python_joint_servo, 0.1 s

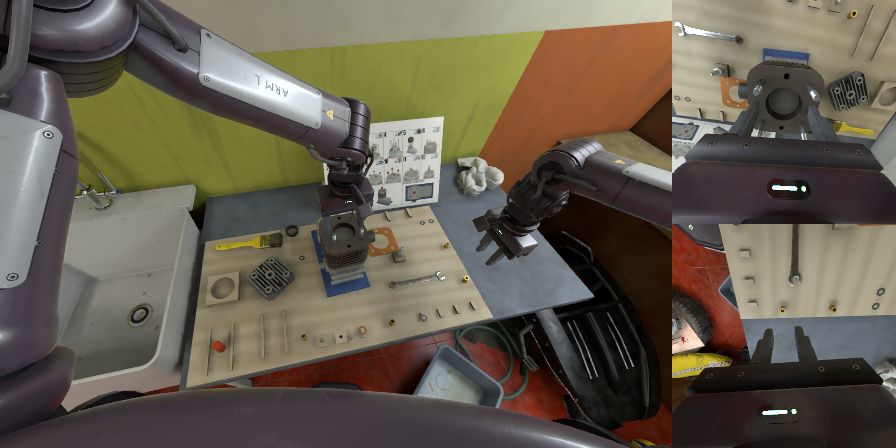R joints 95 62 -109 93 -75 2 13, 481 -361 942, 0 0 -100, 95 31 0, 30. L joints 127 -2 -138 92 -39 36 -157, 496 2 1018, -1 0 -100, -31 95 0, 70. Torso joints 791. Base. Head 3 52. Camera 132 1 1494, 61 3 -79, 5 -100 0
right.servo_j([1.667, 1.080, -1.909, 1.627, -1.314, 0.033, 0.230])
right.gripper.move(0.030)
left.servo_j([2.212, -0.041, -2.412, 1.599, -0.681, 0.623, -2.745])
left.gripper.move(0.070)
torso.move(0.791)
base.move(0.000, 0.000, 0.000)
head.move(0.052, 0.908)

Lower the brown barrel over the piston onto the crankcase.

right.servo_j([1.667, 1.081, -1.909, 1.628, -1.314, 0.032, 0.231])
left.servo_j([2.193, -0.044, -2.418, 1.598, -0.673, 0.601, -2.742])
head.move(0.051, 0.908)
